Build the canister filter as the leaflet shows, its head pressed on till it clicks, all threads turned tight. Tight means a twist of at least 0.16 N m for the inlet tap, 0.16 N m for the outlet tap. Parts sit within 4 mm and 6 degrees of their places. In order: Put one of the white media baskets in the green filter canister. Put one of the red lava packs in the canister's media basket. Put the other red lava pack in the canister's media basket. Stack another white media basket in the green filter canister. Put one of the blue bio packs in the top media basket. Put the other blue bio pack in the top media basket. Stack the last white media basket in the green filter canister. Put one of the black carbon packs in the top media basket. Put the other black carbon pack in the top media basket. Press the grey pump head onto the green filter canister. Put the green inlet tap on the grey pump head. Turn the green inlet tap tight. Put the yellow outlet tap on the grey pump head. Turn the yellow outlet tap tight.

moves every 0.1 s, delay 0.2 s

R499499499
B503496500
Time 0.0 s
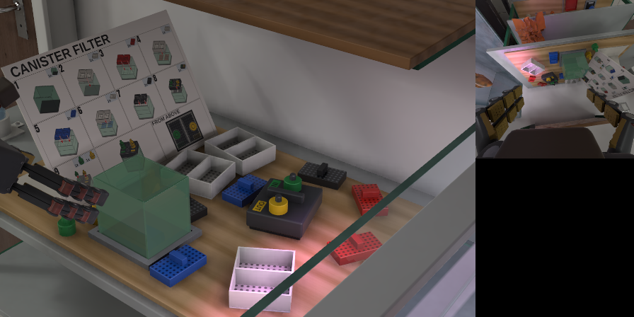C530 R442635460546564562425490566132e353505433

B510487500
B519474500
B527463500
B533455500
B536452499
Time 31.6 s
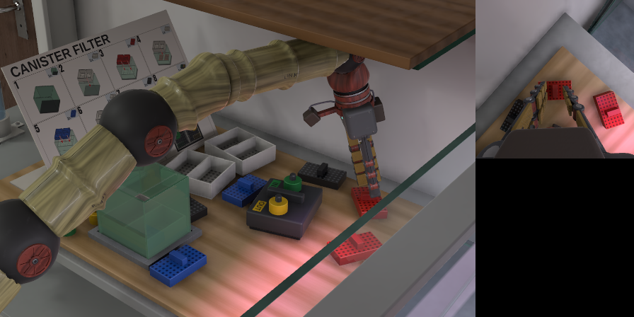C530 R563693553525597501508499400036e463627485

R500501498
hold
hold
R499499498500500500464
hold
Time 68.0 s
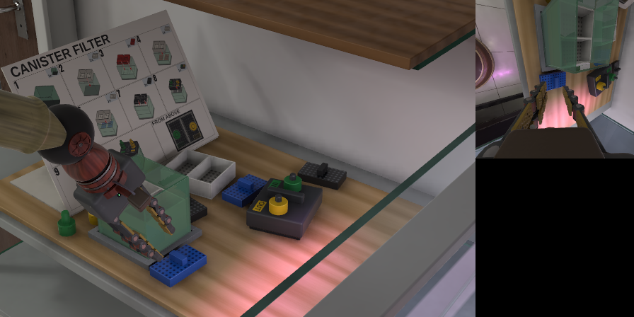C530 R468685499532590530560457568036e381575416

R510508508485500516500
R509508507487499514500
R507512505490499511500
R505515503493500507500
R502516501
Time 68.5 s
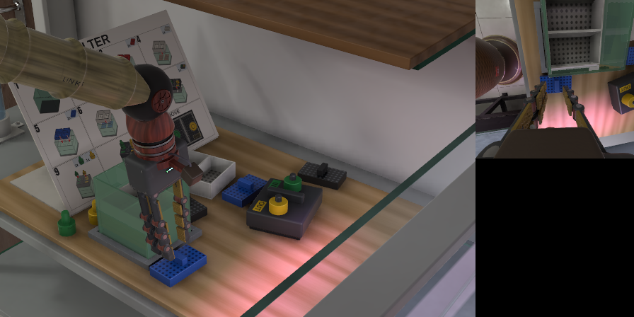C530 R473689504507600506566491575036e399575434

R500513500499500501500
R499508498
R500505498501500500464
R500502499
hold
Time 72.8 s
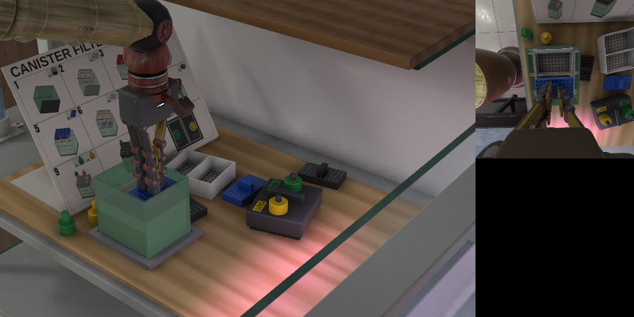C530 R464675525498600501564501577011e404576444

R501512499
R500514499
R500514499
R499511498
R500507498
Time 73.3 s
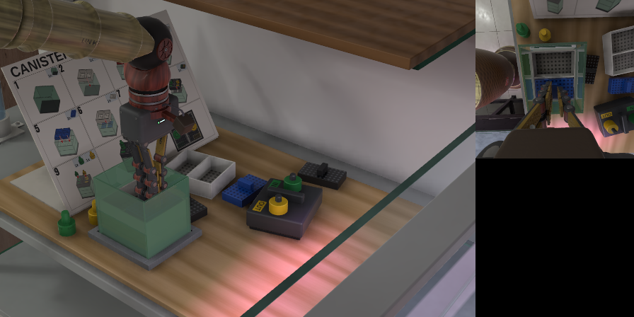C530 R464682525498600501564501577011e405577446

R500503498
R500500499
hold
hold
R500500499501500500516
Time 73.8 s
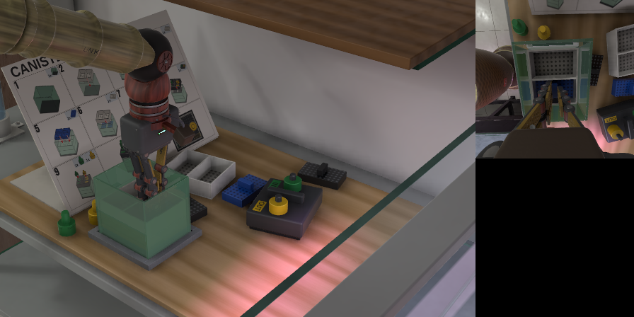C530 R464685525499600501564500577011e405577446

hold
hold
hold
hold
hold
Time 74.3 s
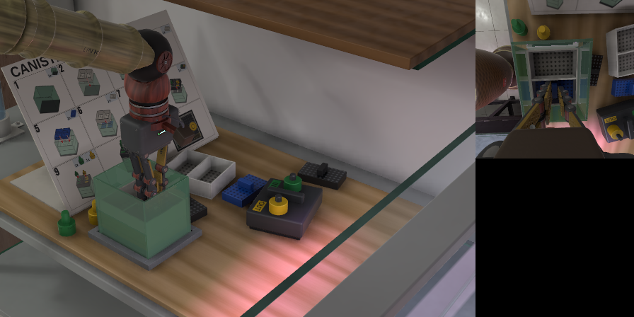C530 R464686525499600501564500577021e405577446

hold
hold
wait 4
R499487498
R499473498500500500509
R500458499
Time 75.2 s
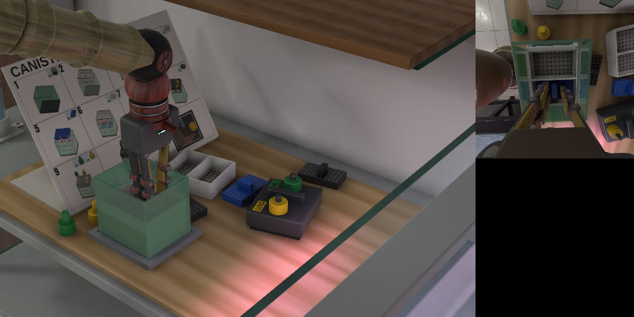C530 R464685525499600501564500577027e405577446

R501454499
R508460506502500498500
R516473515504500496500
R527487526508500494500
R535496534510499492500
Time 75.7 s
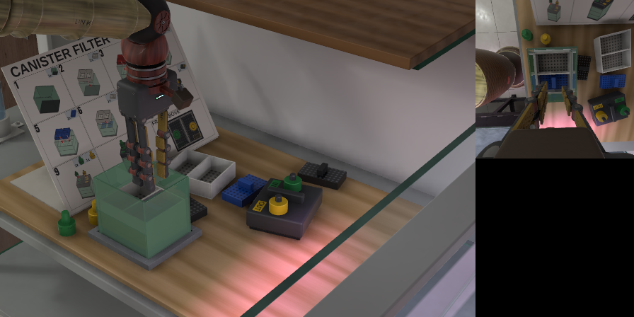C530 R466667527501600503564497577036e403575443

R539502538512499490500
R540506538513499489500
R539510538513500488500
R539512537513500488500
R538514538513499488500
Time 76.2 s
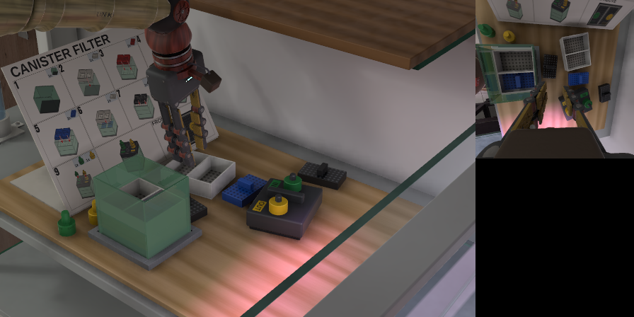C530 R484667545515597520561475575036e410578451

R538515537514499488500
R536516535513500488500
R534514532512500489500
R526511525510500491500
R519507518508500493500
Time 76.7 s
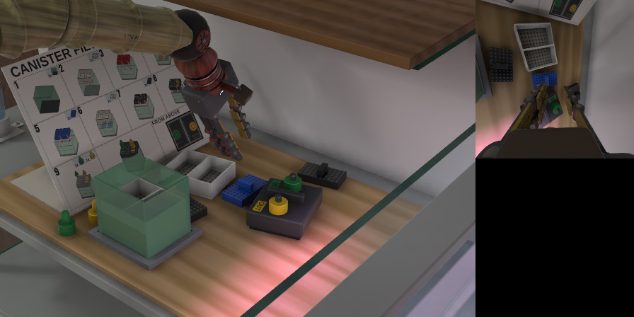C530 R503675563533586539553449568036e417584459

R510502508
hold
hold
hold
R500499499
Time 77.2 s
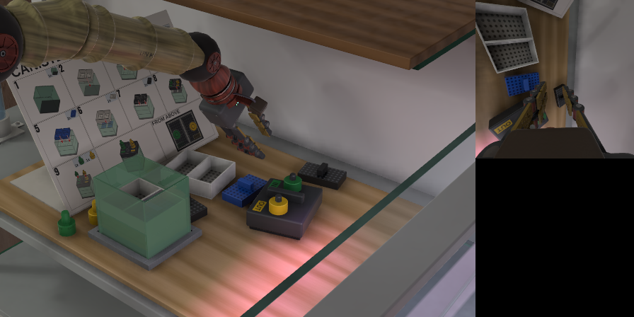C530 R510679570539580546549440564036e420586462

hold
hold
R500498499
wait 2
B496499500
B484496500
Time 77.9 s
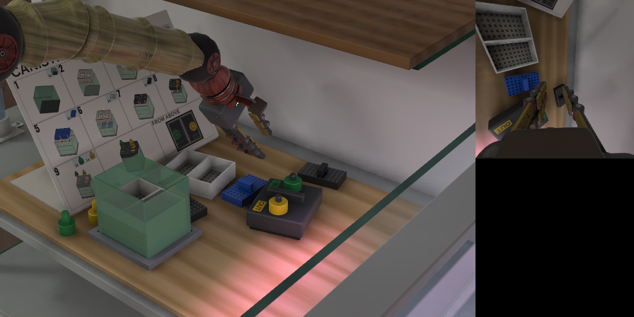C530 R510679570539580546549440563036e420586462

B469493500
R497495495 B460491500
B462492500
B474494500
hold
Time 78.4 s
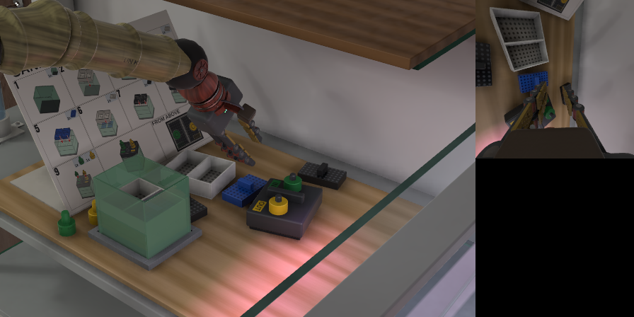C530 R501678560539580546548440563036e410586450

hold
hold
hold
hold
hold
